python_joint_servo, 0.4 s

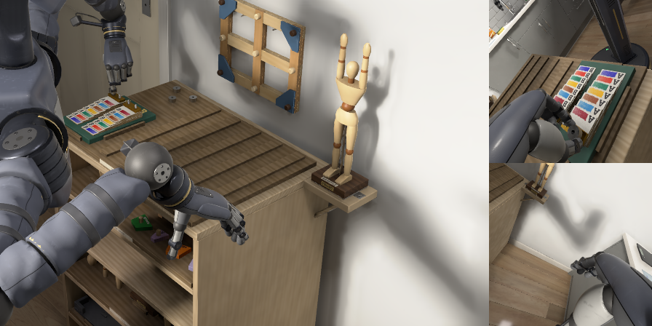R joints 108 108 -83 137 -83 74 -168, 341 -360 257, 0 0 -100, 94 34 0, 96, tips 15 -12 123, 21 106 124, 4 106 125, -13 107 122, -28 104 102. L joints -25 115 -40 72 -6 77 29, 271 607 78, 0 0 -100, 1 100 0, 8, tips 15 -31 125, 16 -62 125, 7 -45 63, -10 -43 56, -22 -42 51. Torso joints 643. Base. Camera 126 -1453 1109, 21 82 -53, 97 -23 4
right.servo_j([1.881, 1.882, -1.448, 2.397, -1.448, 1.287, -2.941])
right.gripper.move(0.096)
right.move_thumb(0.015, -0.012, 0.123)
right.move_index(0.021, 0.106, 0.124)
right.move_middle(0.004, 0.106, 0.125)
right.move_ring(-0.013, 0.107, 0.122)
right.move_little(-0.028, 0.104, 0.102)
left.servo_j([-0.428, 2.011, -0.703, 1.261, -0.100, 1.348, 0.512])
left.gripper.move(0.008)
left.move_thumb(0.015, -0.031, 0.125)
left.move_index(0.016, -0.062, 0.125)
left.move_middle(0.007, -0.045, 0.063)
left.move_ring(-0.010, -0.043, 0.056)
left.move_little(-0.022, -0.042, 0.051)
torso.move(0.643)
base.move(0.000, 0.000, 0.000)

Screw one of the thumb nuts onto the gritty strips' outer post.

right.servo_j([1.882, 1.883, -1.447, 2.398, -1.447, 1.287, -2.941])
left.servo_j([-0.364, 2.022, -0.791, 1.301, -0.020, 1.283, 0.573])
left.gripper.move(0.009)
left.move_thumb(0.015, -0.029, 0.125)
left.move_index(0.015, -0.063, 0.125)
left.move_middle(0.006, -0.045, 0.063)
left.move_ring(-0.010, -0.042, 0.056)
